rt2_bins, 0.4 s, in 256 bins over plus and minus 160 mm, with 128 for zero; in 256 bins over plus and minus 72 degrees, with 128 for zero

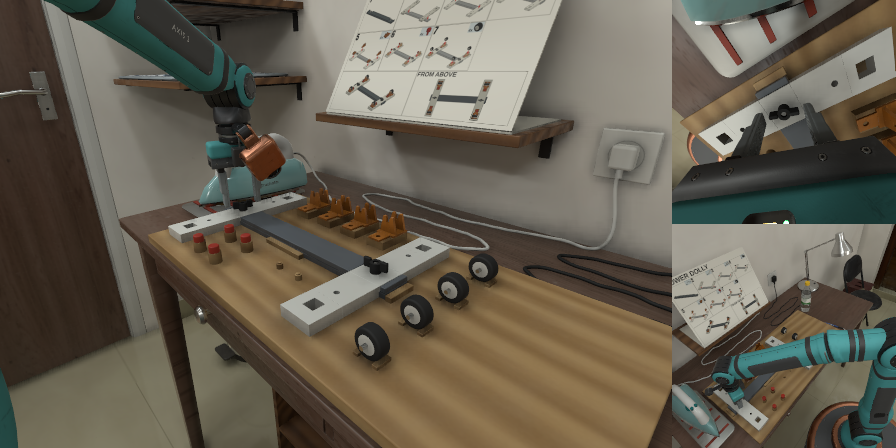R 399 488 824, 0 0 -100, 99 10 0, 54. Camera 315 -322 1084, 32 87 -38, 94 -35 -2

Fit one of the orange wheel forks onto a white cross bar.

0 139 107 147 128 128 175 223
